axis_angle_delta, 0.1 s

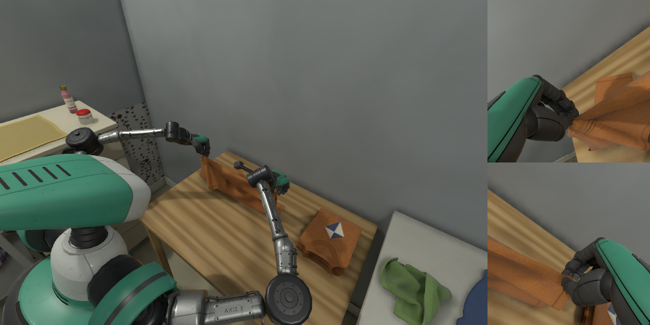R 646 -193 166, 14 1 -99, 99 -1 14, 0, tips 15 47 121, 19 59 125, 4 56 124, -12 53 122, -28 56 109. L 644 176 166, 14 -2 -99, -99 1 -14, 0, tips 14 -53 119, 22 -56 126, 4 -56 126, -12 -49 122, -27 -51 109. Base. Camera 67 -473 812, 63 46 -63, 61 -79 3

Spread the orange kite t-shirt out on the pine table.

right position: 0.6 0.0 -1.9; rotation: 0.00 -1.00 0.01 4.8; thumb: 0.4 2.4 -1.4; index: 0.0 -1.9 -0.8; middle: 0.1 -0.6 -0.3; ring: 0.0 0.0 0.0; little: 0.0 0.1 0.0
left position: 0.6 0.0 -1.8; rotation: -0.05 -1.00 0.02 4.7; thumb: 0.5 -2.0 -1.2; index: -0.3 2.1 -0.9; middle: 0.0 1.1 -0.5; ring: 0.0 0.0 0.0; little: 0.0 0.0 0.0
base: 0.0 0.0 0.0
